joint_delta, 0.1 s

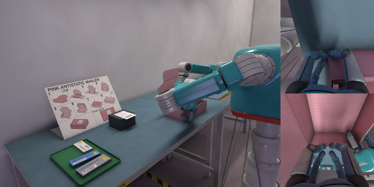R joints 72 11 -55 75 71 -81 -68, 472 88 912, 3 37 -93, -74 63 23, 15, tips 0 -13 124, 15 0 123, 0 16 123, -16 0 123. L joints 56 37 -66 115 -120 92 130, 371 114 822, 7 -4 -100, 68 73 2, 6, tips 0 14 120, 5 0 117, 0 -5 116, -13 0 118. Torso joints 437. Base. Camera -168 1027 1282, 69 -67 -27, -71 -71 -5

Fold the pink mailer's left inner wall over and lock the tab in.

R506457501434494535474490t500506500i495500500m500495500r506500500 L501499498500499502500494t502474480i479500483m500522483r512511493 B500500500
